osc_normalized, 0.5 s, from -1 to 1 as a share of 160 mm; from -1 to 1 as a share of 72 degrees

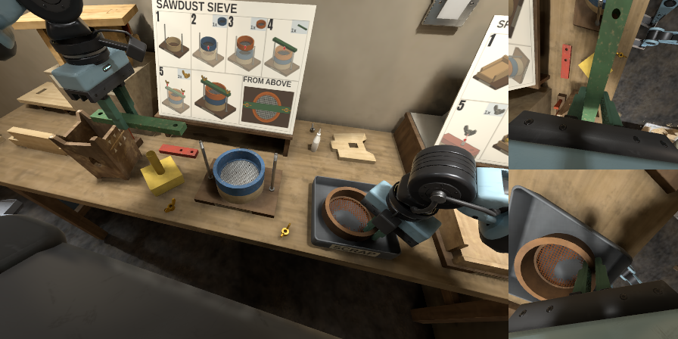R 445 -190 815, 0 0 -100, -64 -77 0, 9. L 464 378 993, 0 0 -100, -100 -6 0, 27. Base. Camera 204 21 1251, 60 17 -78, 28 -96 0

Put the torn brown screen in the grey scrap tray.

[0.000, 0.002, 0.004, 0.000, 0.000, 0.000, 0.23, 0.000, 0.000, 0.000, 0.000, 0.000, 0.000, 1.00, 0.000, 0.000, 0.000]
